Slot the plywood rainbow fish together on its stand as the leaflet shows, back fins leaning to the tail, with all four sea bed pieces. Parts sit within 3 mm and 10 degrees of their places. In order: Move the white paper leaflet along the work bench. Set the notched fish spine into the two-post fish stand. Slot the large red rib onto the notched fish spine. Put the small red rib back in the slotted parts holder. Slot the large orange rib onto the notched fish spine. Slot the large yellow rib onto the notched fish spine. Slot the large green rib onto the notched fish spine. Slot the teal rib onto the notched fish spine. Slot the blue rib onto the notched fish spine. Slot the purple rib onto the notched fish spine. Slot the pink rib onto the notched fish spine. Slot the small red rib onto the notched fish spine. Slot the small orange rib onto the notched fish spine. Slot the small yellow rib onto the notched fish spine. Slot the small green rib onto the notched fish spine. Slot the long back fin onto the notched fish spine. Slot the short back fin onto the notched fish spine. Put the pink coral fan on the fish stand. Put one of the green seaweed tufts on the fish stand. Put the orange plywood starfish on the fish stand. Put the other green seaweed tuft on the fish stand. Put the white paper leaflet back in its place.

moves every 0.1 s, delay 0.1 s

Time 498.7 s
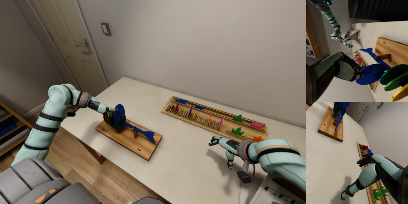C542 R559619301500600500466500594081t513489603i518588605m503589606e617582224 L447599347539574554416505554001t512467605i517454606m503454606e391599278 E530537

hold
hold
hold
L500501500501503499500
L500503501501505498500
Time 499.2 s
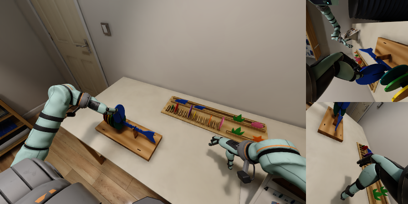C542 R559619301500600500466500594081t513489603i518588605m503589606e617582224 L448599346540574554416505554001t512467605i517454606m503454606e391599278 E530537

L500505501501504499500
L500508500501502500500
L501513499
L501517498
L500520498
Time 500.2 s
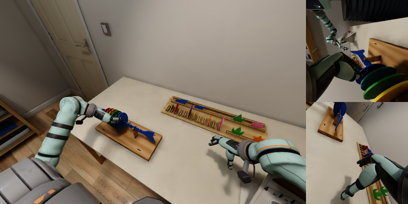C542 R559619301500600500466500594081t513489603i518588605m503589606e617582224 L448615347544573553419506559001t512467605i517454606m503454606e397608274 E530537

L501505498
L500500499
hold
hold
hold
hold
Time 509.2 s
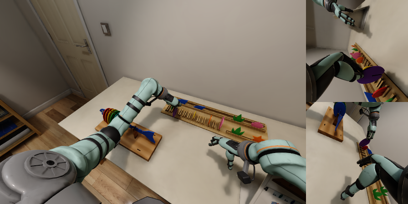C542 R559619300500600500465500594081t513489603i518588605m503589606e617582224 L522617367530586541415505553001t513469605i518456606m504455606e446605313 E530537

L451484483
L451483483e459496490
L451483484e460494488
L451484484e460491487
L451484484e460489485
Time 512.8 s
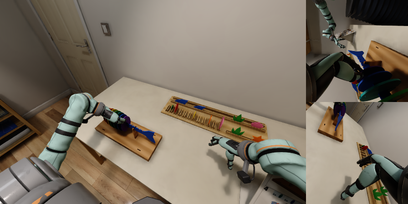C542 R559619301500600500466500594081t513489603i518588605m503589606e617582224 L454617345532584543416505553000t513469605i518456606m503456605e399608279 E530537

hold
hold
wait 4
R495507491 Lt500497499i500502499m500501499
R490516482 L501498499t499500500i500501500m500501500
R485523474 Lt500501500i500499500m500499500
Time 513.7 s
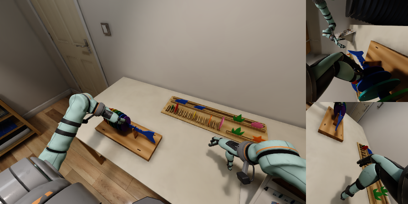C542 R558621299500600500466500594081t513489603i518588605m503589606e617583223 L454617345532584543416505553001t513469605i518456606m503456605e399608279 E530537

R482529469 L501498498t500502500i500498500m500498500
R481532467 L501498498t500502500i500497500m500497500
R482531468 L500496497t500503500i500496500m500497500
R485524474 L498492496t500504500i500496500m500496500
R489515482 L498488494t500502500i500495500m500496500
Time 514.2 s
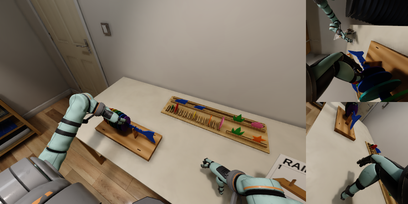C542 R550635285500600500466500594081t513489603i518588605m503589606e612596212 L454617345532584543416505553006t513471605i518453606m503453605e399608279 E530537

R495508491 L504480493t500500499i500497500
R499502497 L513475493t500499500
L531482494e508501515
L548492495501500499500e521511518
L554496495502500499500e527513519
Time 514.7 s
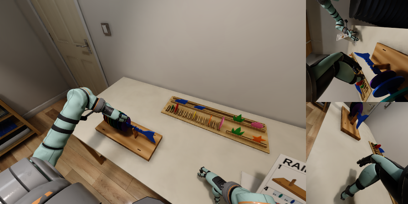C542 R546642279500600500466500594081t513489603i518588605m503589606e610600209 L458608343532584543415505553012t513473605i518449606m503449605e398605283 E530537

L555496495502500498500e530513519
L554496495502500498500e534512520
L554496495502501498500e537512519
L554497495503501498500e539510518
L555497495e541509516
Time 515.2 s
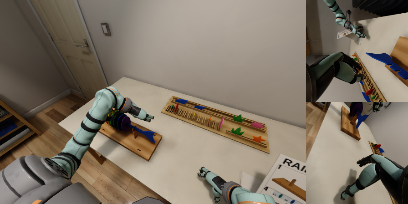C542 R546641279500600500466500594081t513489603i518588605m503589606e610600209 L487607340533583545416505553012t513473605i518449606m503449605e415611294 E530537

L555497495502500498500e544508515
L555497495503500498500e546507512
L554496496e547504509
L554496496502500498500e547501506
L555497495503500498500e547500504
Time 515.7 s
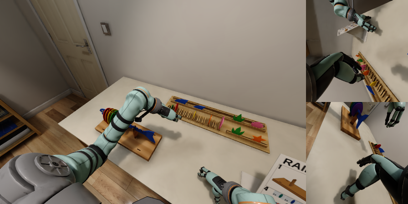C542 R546641279500600500466500594081t513489603i518588605m503589606e610600209 L520606338536580549416505554012t513473605i518449606m503449605e438614301 E530537

L554497495e547499502
L554497495502500498500e546496500
L555497495503501498500e538490505
L554497495e532484511
L553499496502500499500e527479516
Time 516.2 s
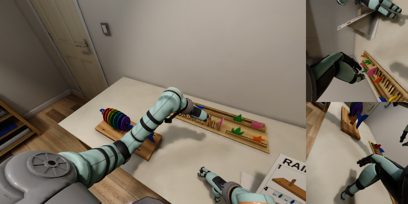C542 R546641279500600500466500594081t513489603i518588605m503589606e609600209 L550605336538577552416505555012t513473605i518449606m503449605e462612303 E530537

L552506500502500498500e524477517
L549515506502500498500e523477514
L541525512e521480510
L533534517e517480509
L524540521e515480509
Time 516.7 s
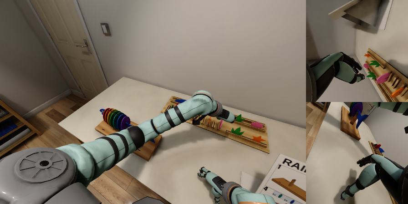C542 R545641279500600500466500594081t513489603i518588605m503589606e609600209 L578611338539575553416504554012t513473605i518449606m503449605e476600311 E530537

L517541523e517485503
L511534520
L507524514
R499498499 L503512506
L500503501501500500500
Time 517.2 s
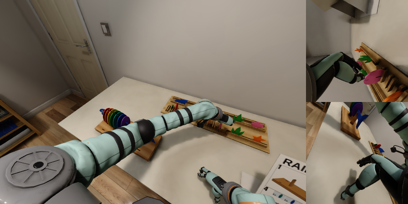C542 R545641279500600500466500594081t513489603i518588605m503589606e609600209 L588630349539575554416505555012t513473605i518449606m503449605e485593312 E530537

hold
hold
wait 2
R499499500 L498498499
R498499500 L497498499
hold
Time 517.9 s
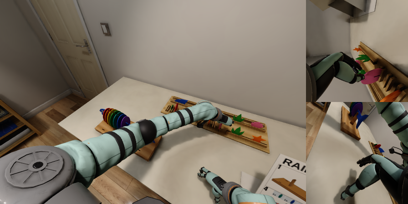C542 R545641279500600500466500594081t513489603i518588605m503589606e609600209 L588632349539574554416504555012t513473605i518449606m503449605e486593311 E530537

hold
hold
L501502502
L503506506
L503507507
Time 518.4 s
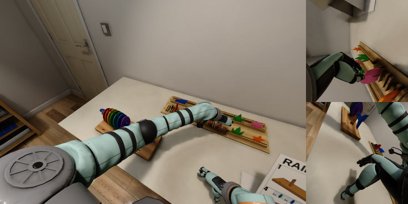C542 R545641279500600500466500594081t513489603i518588605m503589606e609600209 L588633350539574554416504555012t513473605i518449606m503449605e486592311 E530537

L503506504
L501502502
hold
L498498499
hold
Lt500496500i500504500m500503500
Lt500494500i500506500m500505500
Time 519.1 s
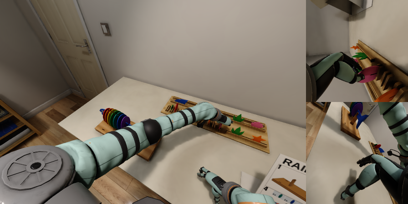C542 R545641279500600500466500594081t513489603i518588605m503589606e609600209 L590635352539574554416504555012t513473605i518449606m503449605e490590310 E530537

Lt500493500i500507500m500505500
Lt500494500i500507500m500505500
Lt500497499m500505500
Lt500495498i499504498m500501499
Lt501494498
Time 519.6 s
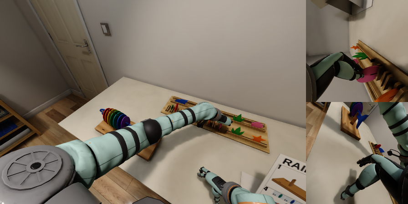C542 R545641279500600500466500594081t513489603i518588605m503589606e609600209 L590635352539574554416504555001t512468606i518455606m503454606e490590310 E530537

hold
Lt501493498
L498496499
L498492499
L499486499
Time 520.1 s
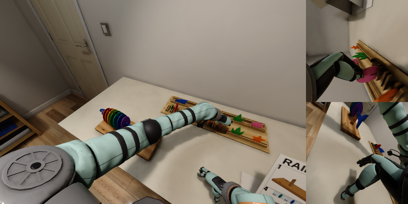C542 R545641279500600500466500594081t513489603i518588605m503589606e609600209 L590635352539574554416504555001t512469605i517456606m503454605e490590310 E530537

L497482497
L487482486
L476485475
L463486476
L454486484
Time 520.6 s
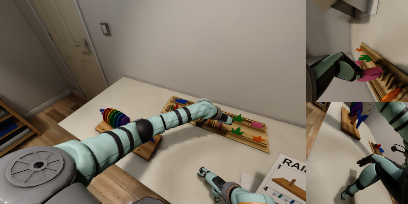C542 R545641279500600500466500594081t513489603i518588605m503589606e609600209 L585628347539574554416504555001t512469605i517457606m503454605e480594313 E530537

L450488493
L449490501
L448490504
L448490505
L448490505e453498500
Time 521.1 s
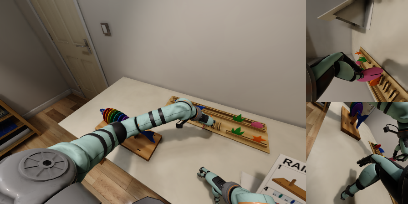C542 R545641279500600500466500594081t513489603i518588605m503589606e609600209 L558622344539574554416504555001t512469605i517457606m503454605e453601317 E530537

L448489505
L449490504500500500500
L452491504t502493498i501500499m500502499
L461492504
L473494503
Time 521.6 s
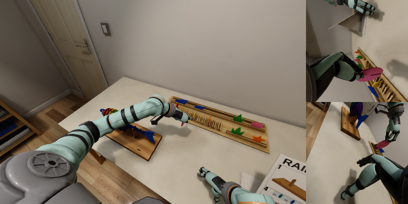C542 R545642279500600500466500594081t513489603i518588605m503589606e610600209 L531617346539574554416504555001t512469605i517457606m503454605e427597316 E530537

L486496501
L496498500
hold
hold
hold
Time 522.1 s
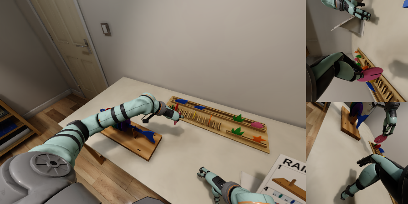C542 R545642279500600500466500594081t513489603i518588605m503589606e610600209 L524616347539574554416505555001t512469605i518457606m503454605e420594315 E530537

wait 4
L501498499e506512494
Le515529483
Le523537476
Le528537473
Le534535471
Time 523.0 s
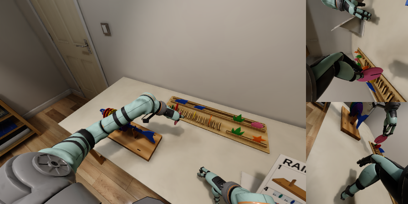C542 R545642279500600500466500594081t513489603i518588605m503589606e610600209 L524616347540574554417505555001t512469605i518457606m503454605e426605309 E530537

Le538531471
Le542526471
Le546520471
Le549514471
Le548508474
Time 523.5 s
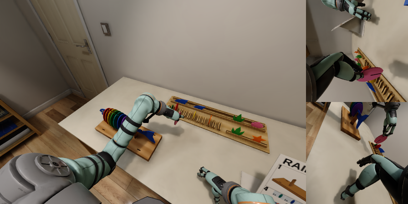C542 R545641279500600500466500594081t513489603i518588605m503589606e610600209 L524616347540574554417505555001t512468605i518457606m503454605e447620293 E530537

Le532503484
L499498499
hold
hold
hold
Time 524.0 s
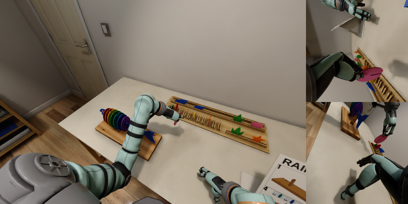C542 R545642279500600500466500594081t513489603i518588605m503589606e609600209 L524616347539574554416505555001t512468605i518456606m503454605e460622286 E530537

L488495498e482501505
L474492497500499500500e460500511
L460490496499498499500e450499509
L452487496499498498500e453498502
L449486495499498498500e458497496
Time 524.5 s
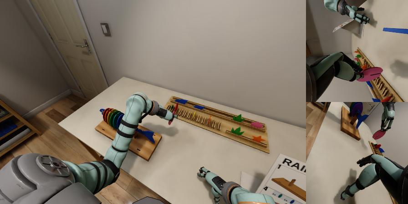C542 R545641279500600500466500594081t513489603i518588605m503589606e609600209 L513613346539574555415505553001t512468605i518456606m503454605e445622288 E530537

L449486495499498498500e460495493
L449487495499498498500e461494492
L449487496499497499500e461492491
L448486496499497499500e462490490
L448486495499497498500e463489487
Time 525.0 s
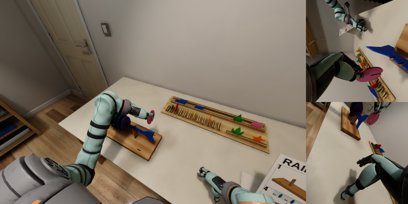C542 R545642279500600500466500594081t513489603i518588605m503589606e610600209 L486606344539574555413509549001t512468605i518456606m503454605e423619285 E530537

L449487495e465488486
L452488496499498499500e470488486
L465497497
L480507498500499500500
L491506499
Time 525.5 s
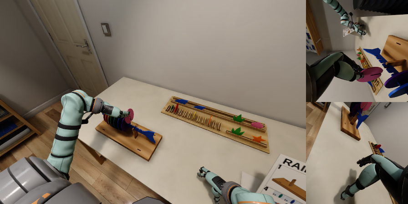C542 R546642280500600500466500594081t513489603i518588605m503589606e610600209 L461601342538574555412512546001t512468605i518456606m503454605e407614277 E530537

L497501499
hold
hold
L500503499500502500500
L499507499500504500500
